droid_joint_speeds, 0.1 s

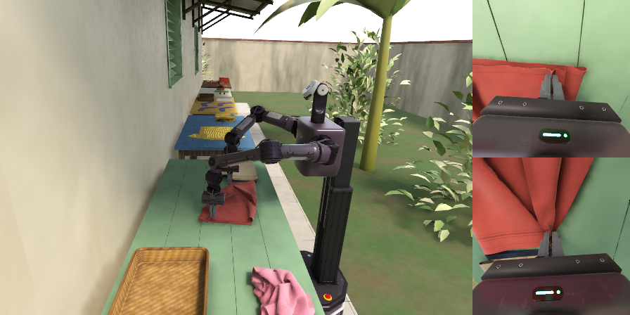R joints 103 39 -121 96 -66 7 61, 499 -208 832, 0 0 -100, 100 -8 0, 4. L joints 99 22 -123 67 -64 18 38, 601 190 831, 2 0 -100, 99 -15 2, 2. Torso joints 683. Base. Camera 591 1486 1625, -7 -93 -35, -100 6 3

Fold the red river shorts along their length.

[0.00, 0.00, 0.00, 0.00, 0.00, 0.00, 0.00, 1.00, 0.07, 0.05, 0.03, 0.07, -0.02, -0.03, 0.01, 1.00, 0.000, 0.000, 0.000, 0.00]
